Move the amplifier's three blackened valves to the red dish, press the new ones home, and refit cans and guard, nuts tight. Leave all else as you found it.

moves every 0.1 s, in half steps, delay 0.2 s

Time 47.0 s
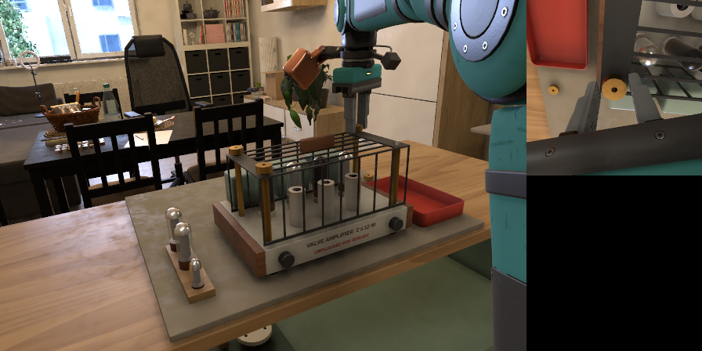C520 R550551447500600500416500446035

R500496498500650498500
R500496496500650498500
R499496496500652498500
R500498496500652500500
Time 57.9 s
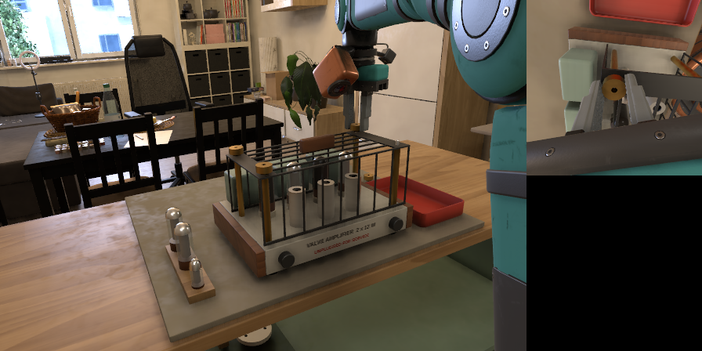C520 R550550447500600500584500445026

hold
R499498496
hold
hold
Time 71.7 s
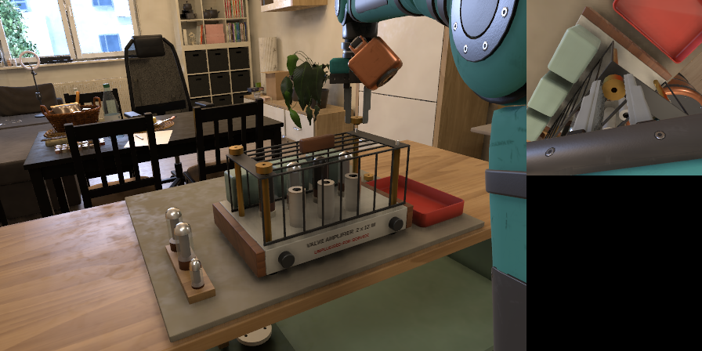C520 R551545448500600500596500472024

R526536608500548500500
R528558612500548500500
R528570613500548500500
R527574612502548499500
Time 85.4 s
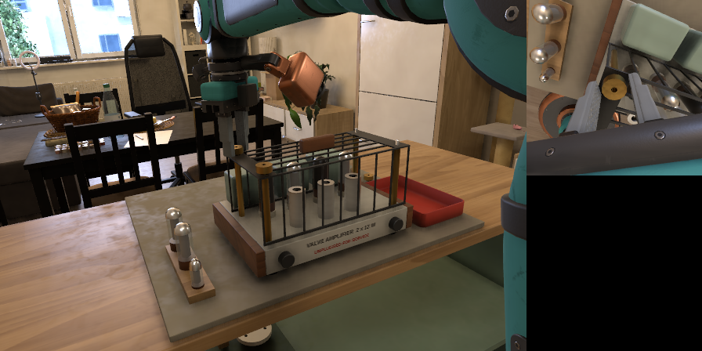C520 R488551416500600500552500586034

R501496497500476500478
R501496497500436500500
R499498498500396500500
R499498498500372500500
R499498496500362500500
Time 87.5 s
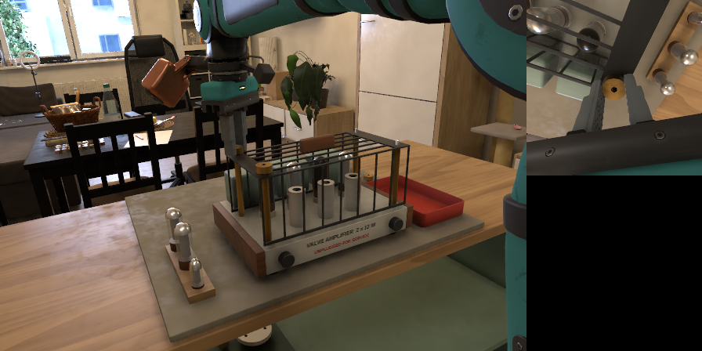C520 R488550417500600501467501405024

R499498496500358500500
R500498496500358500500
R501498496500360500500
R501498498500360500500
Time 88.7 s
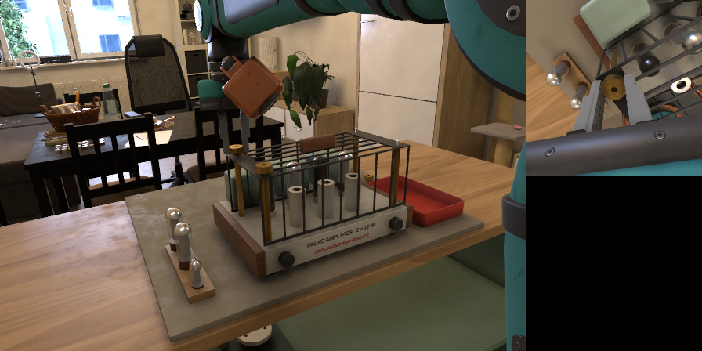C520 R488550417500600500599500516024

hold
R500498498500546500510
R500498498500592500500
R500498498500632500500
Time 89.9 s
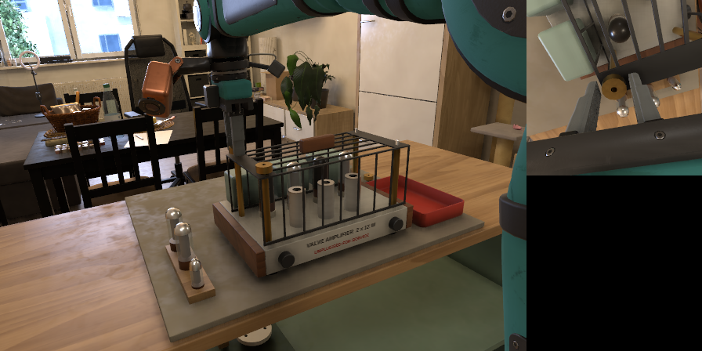C520 R488550417500600499512499401034

R500496496502650500500
R499496496502652499500
R501498497502652499500
R500498497500652500500
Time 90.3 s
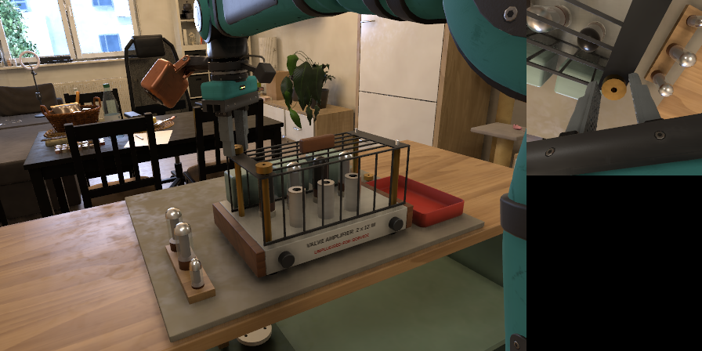C520 R488550417500600500435500424034

R500498497500650500500
R499496497500650500500
R500496498502650498500
R500496498502652498500
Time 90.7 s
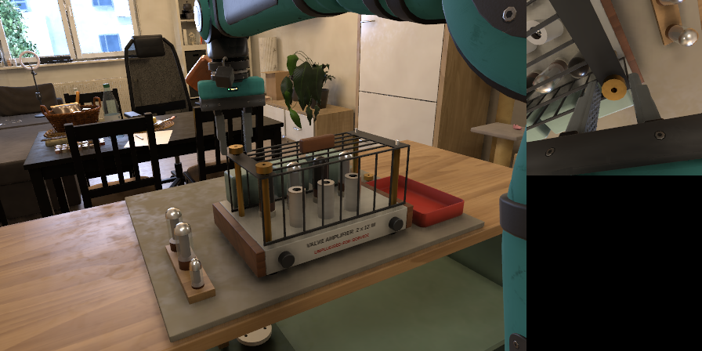C520 R488550417500600499400500498034

R501498496502652498500
R500498496500652500500
R501498497500650500500
R500496497500650500500
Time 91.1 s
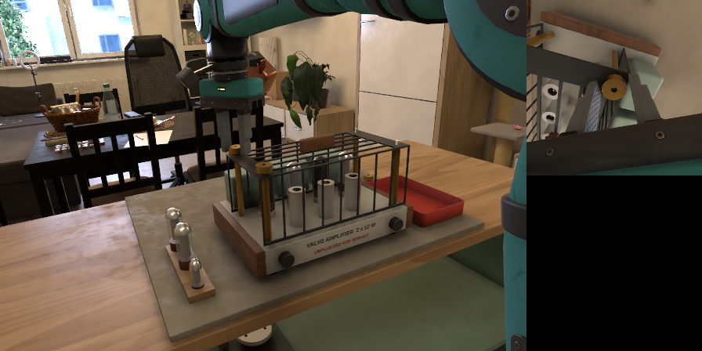C520 R488550417500600500431500573034

R499498497498650499500
R499498497498650499500
R500498498500644500500
R500496498500604500500
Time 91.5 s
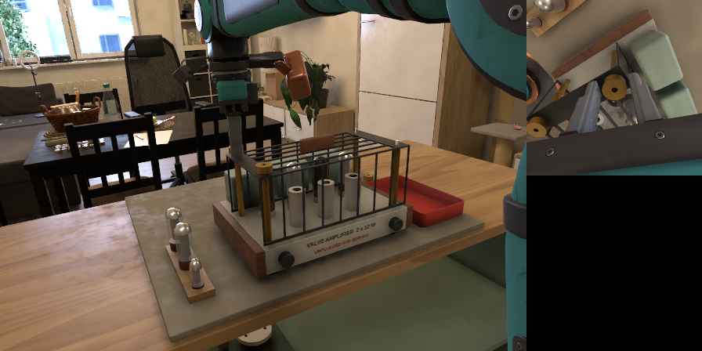C520 R488550417500600500508500600034

R501496498500560500500
hold
R501498497
hold
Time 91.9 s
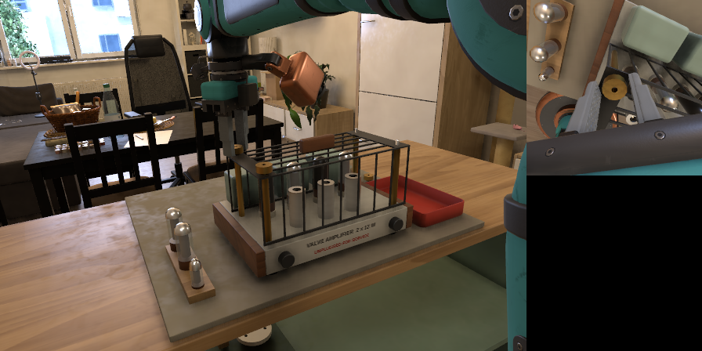C520 R488550417500600500551500586034

hold
R500498496500454500478
R500496496500406500500
R500496496500368500500
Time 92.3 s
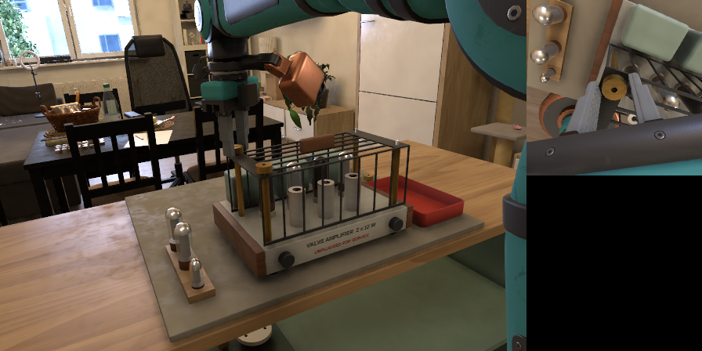C520 R488550417500600500548500587026

R499496496500354500500
R499496496500350500500
R500496496500348500500
R501496496502348500500
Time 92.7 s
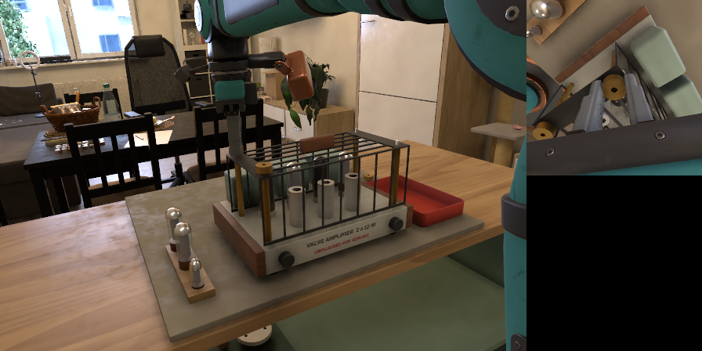C520 R488550417500600499476501597025

R499496497502348501500
R500496497502348501500
R500496497500348500500
R501496497500348500500
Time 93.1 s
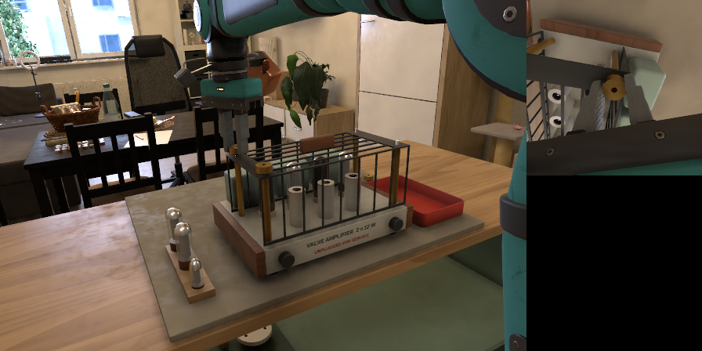C520 R488550417500600500412500547025

R499496496501348502500
R500496496500348502500
R501496496500348502500
R499496497500350500500
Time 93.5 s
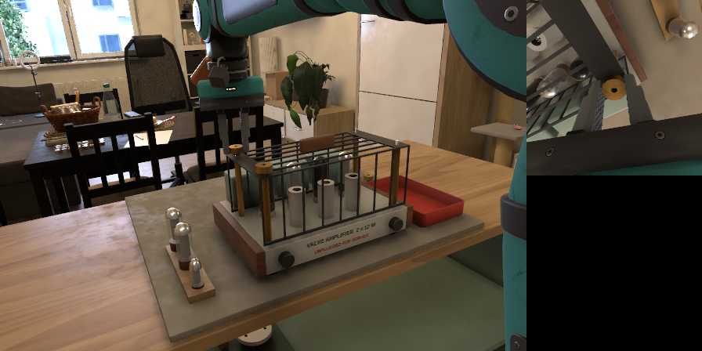C520 R488550417501600500406501466025

R499498497500350500500
R500496497500350500500
R501496497500348500500
R498496496498348501500
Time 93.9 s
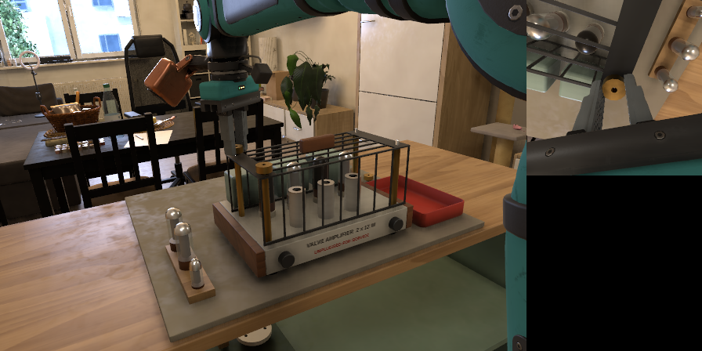C520 R488550417500600500462501407024

R499496496498348500500
R500496496498350500500
R499498496500350500500
R499496497500350500500
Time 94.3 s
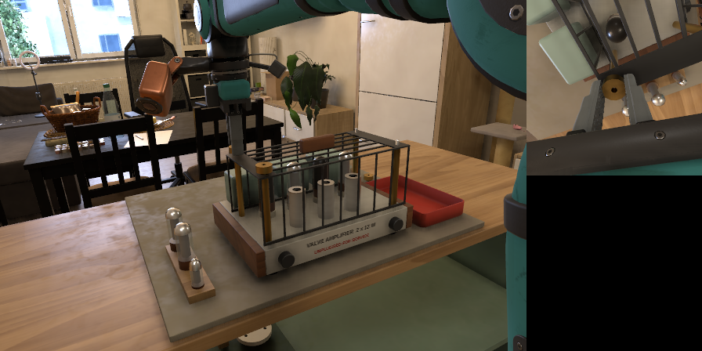C520 R488550417500600500544500410024

R500496497498348499500
R499496496499348498500
R500496496500356500500
R499496496500396500500
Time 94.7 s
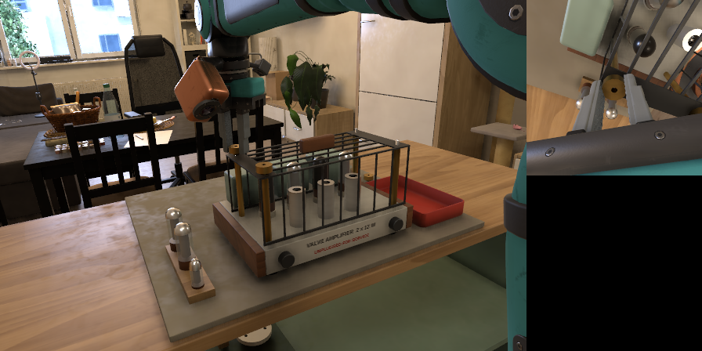C520 R488550417500600500596500472024

R500498496500440500500
hold
hold
hold
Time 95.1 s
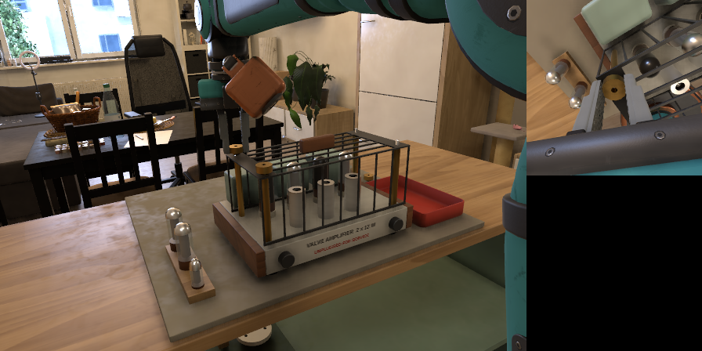C520 R488550417500600500598500518024

hold
R499498496500548500510
R499498496500594500500
R501498496500634500500
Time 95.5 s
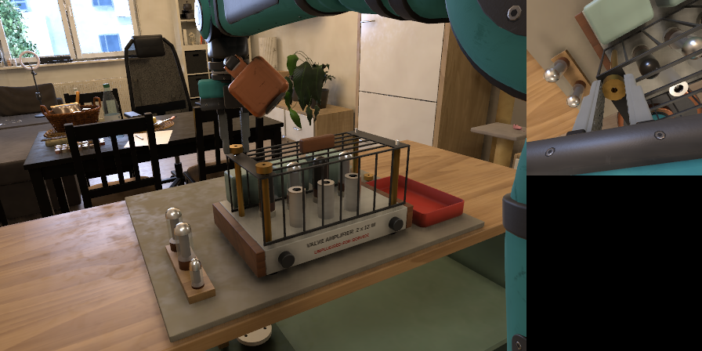C520 R488550417500600500599500515028

R502496498500646500500
R502496498500650500500
R499496498500650500500
R500498497500652500500
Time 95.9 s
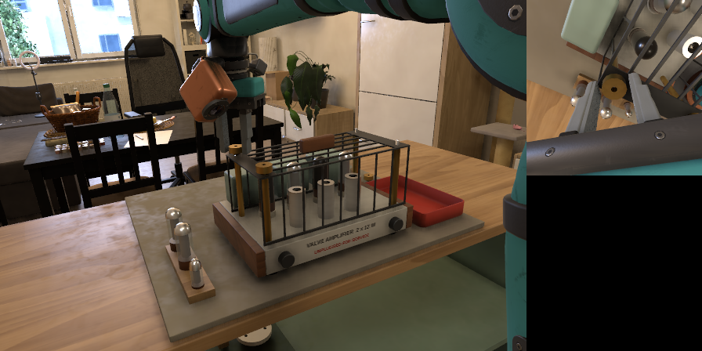C520 R488550417500600500582500443034

R500498497501652501500
R501498498502652501500
R501496498502650501500
R500496498500650500500
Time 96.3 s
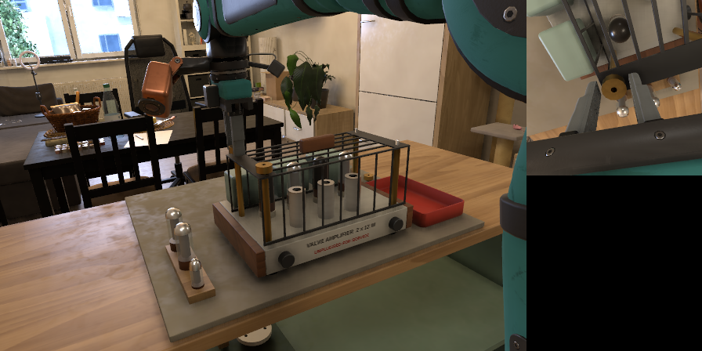C520 R488550417500600500512500401034

R500498496500650500500
R499498496502652499500
R500498496503652501500
R500496497503652500500
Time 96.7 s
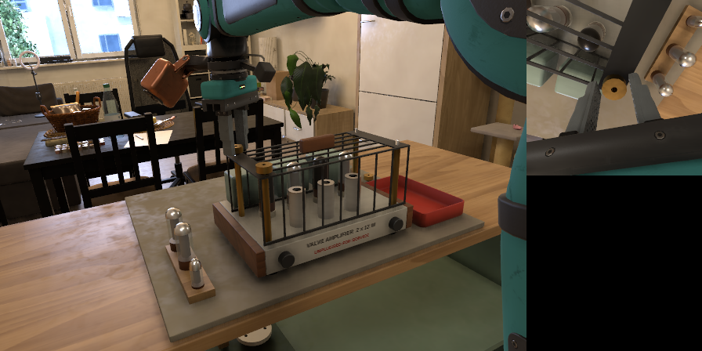C520 R488550417500600499435500424034

R500496497502650501500
R501496498500650500500
R500498498500650498500
R500498496500652498500
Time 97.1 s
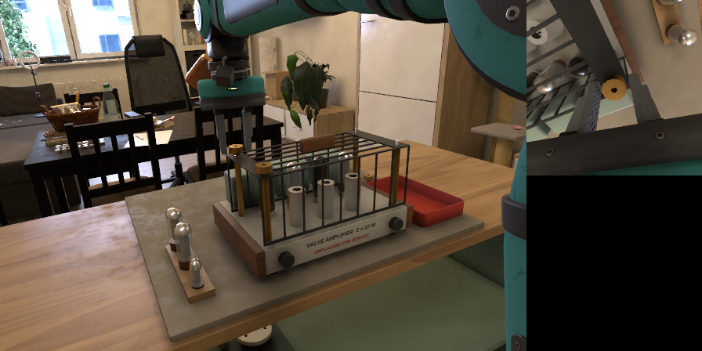C520 R488550417500600500400500498034

R499498496500652498500
R498496496502652499500
R500496497502650499500
R500496497500650500500
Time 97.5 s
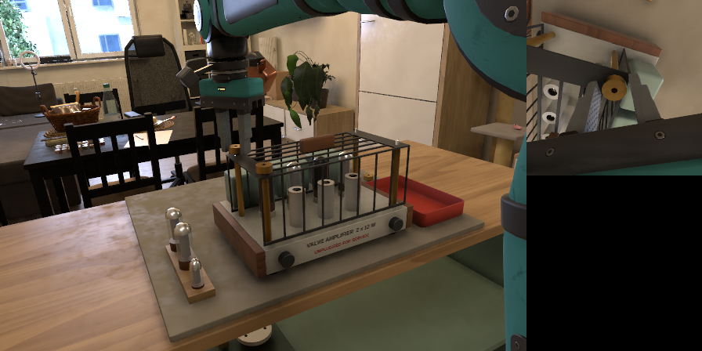C520 R488550417500600500431500573034

R501498498500650500500
R501498498498650499500
R500498498498644500500
R500498496498606500500
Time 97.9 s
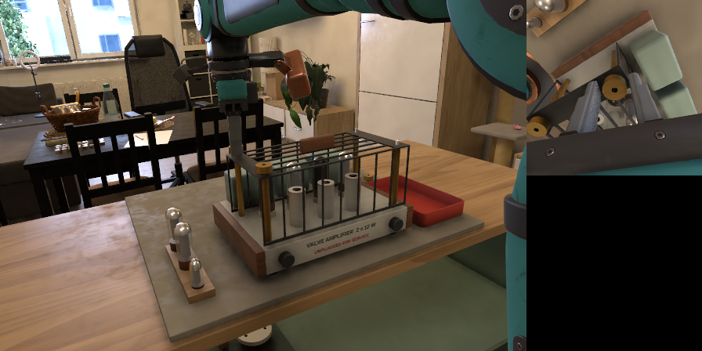C520 R488550417500600500508500600034

hold
hold
hold
hold
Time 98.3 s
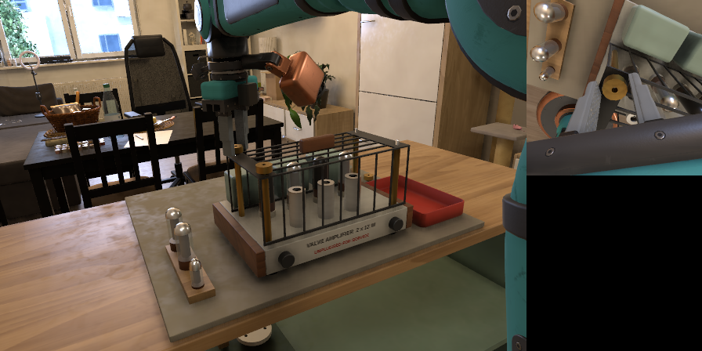C520 R488550416500600500551500586034

hold
R501496497502454499478
R501496497502408499500
R499496498500368500500
R499496498500354500500
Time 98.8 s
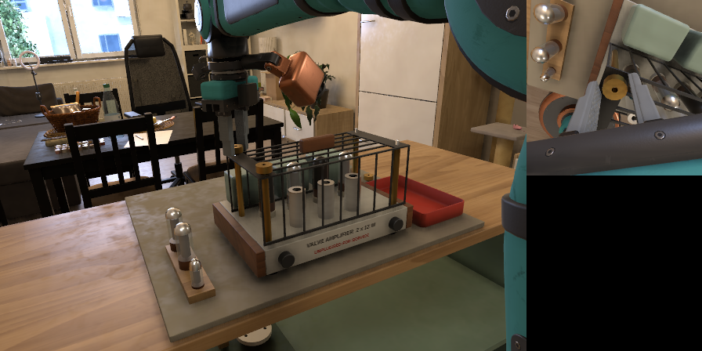C520 R488550417500600500543500590026

R500496498502348500500
R500496498502348500500
R499496498502348500500
R499496497502350501500
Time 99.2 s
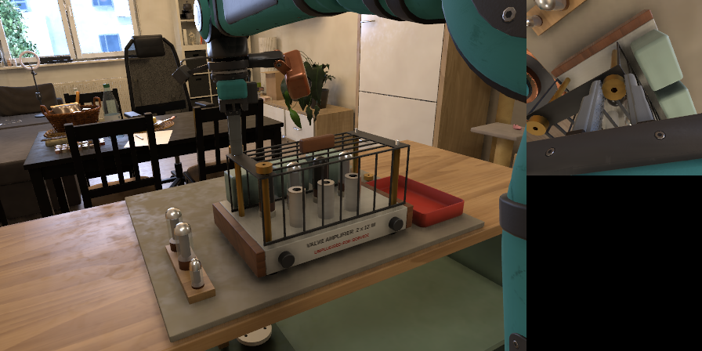C520 R488550417500600499465501594025

R500496497502350501500
R500496497501350502500
R500496496501348502500
R499496496501348502500
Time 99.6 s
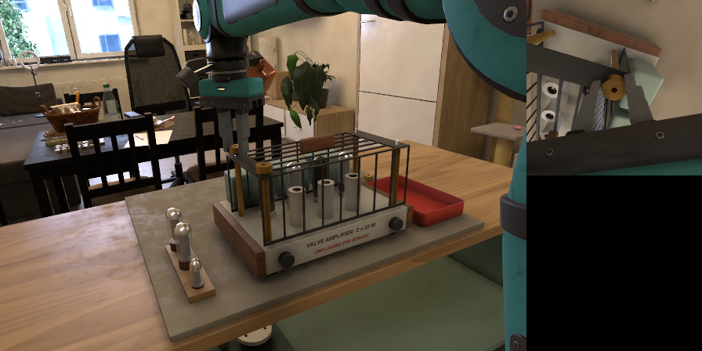C520 R488550417501600500407501537025

R500496496500348502500
R501496496500350500500
R499496497500350500500
R499496497497350501500
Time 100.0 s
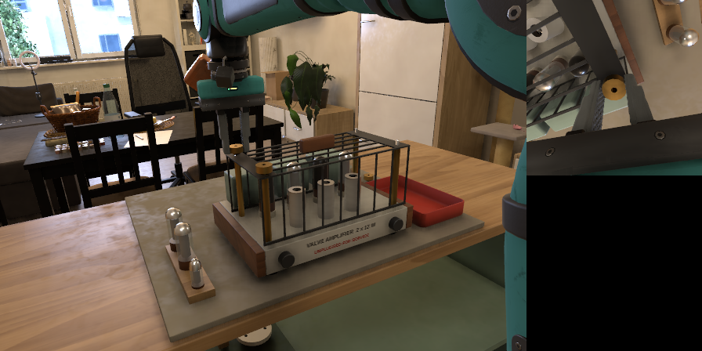C520 R488550417500600501410501456025

R500496497499348501500
R501496497498348501500
R501496497500348500500
R499496496500350500500
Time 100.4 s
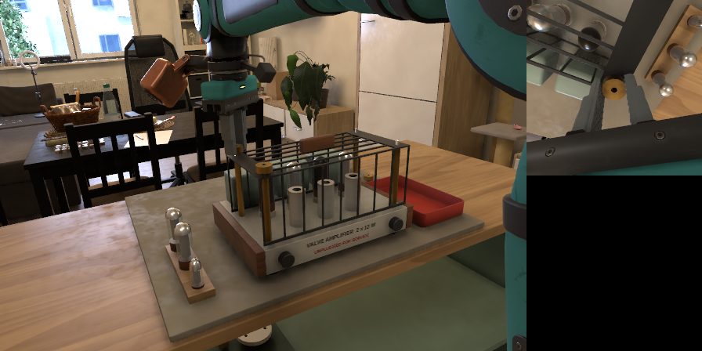C520 R488550417500600500472500404025

R500496496500350500500
R499496496498350500500
R499496497498348499500
R500496497500348500500
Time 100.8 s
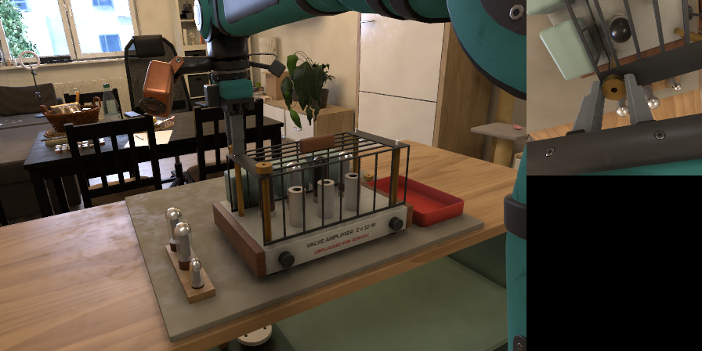C520 R488550417500600500553501415025

R500496497500348500500
R501496497502356499500
R499496498500396500500
R500496498500440498500
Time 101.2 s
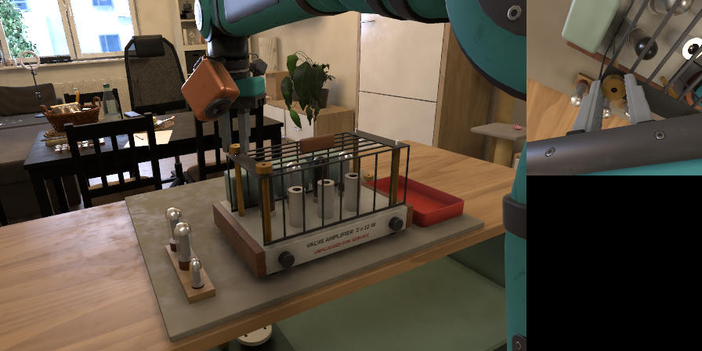C520 R488550417499600500598501482025

hold
hold
hold
R500496498502500500500
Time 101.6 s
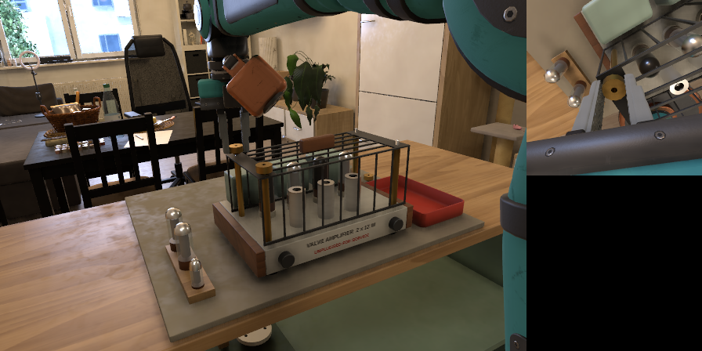C520 R488550417500600499598500518025

hold
hold
hold
R498496498500546500510
R498496498500594500509
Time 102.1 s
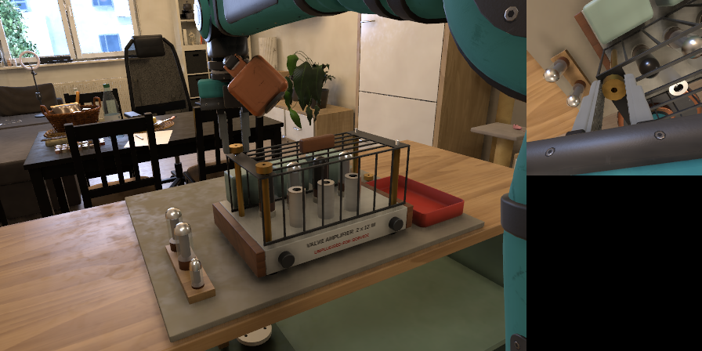C520 R488550417500600500598500518025

R500496498500632500500
R500496496500646500500
R499496496500650500500
R500496496500652500500
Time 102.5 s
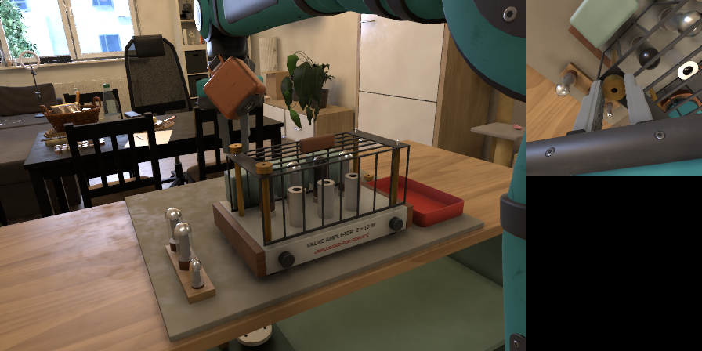C520 R488550417500600500596500471024

R501498497500652500500
R500498497500652500500
R501498498502650501500
R501498498502650501500
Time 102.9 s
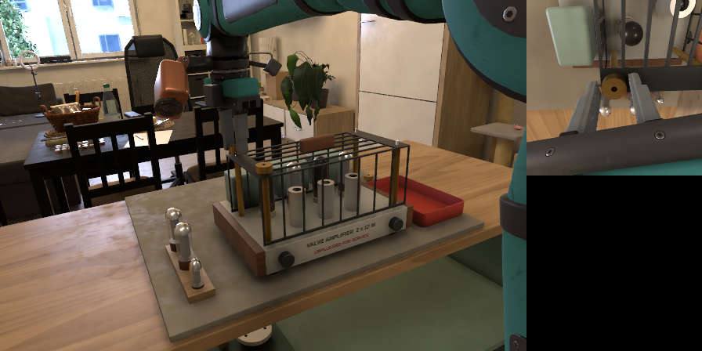C520 R488550417500600499542499409034

R500496496502650500500
R500496496502652500500
R499496496500652500500
R501498497500650500500
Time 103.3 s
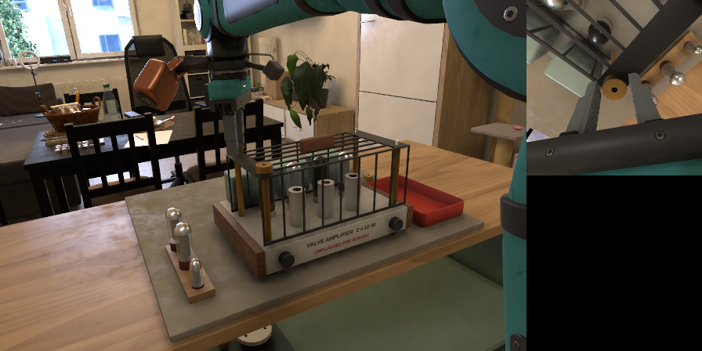C520 R488550417500600500461500408034

R500498497500650500500
R500498497501650498500
R499496497501652498500
R500496498500652498500
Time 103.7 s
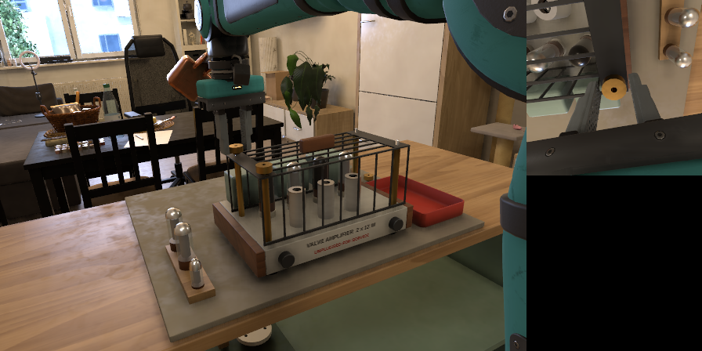C520 R488550417500600499406499467034

R500498498502652498500
R502498498502650500500
R500498496502650499500
R499496496500650500500
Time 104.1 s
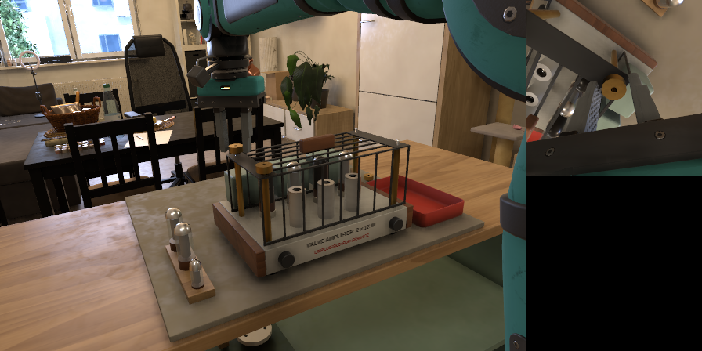C520 R488550417500600500412500548034

R500496497499652499500
R499498497498652499500
R501498498498650499500
R500498498500642500500
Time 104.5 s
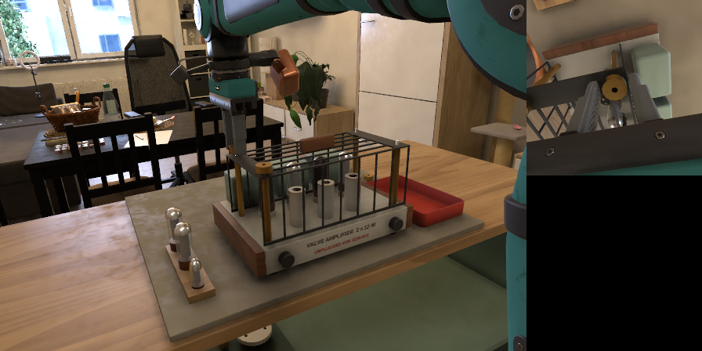C520 R488550417500600500477500597034

R500496498500604500500
R499496498500560500500
hold
R501498497
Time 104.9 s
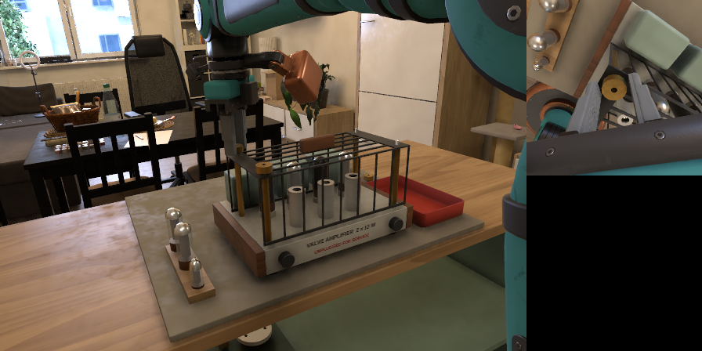C520 R488550417500600500547500588034

hold
hold
R500496496500456500478
R500496496500414500500
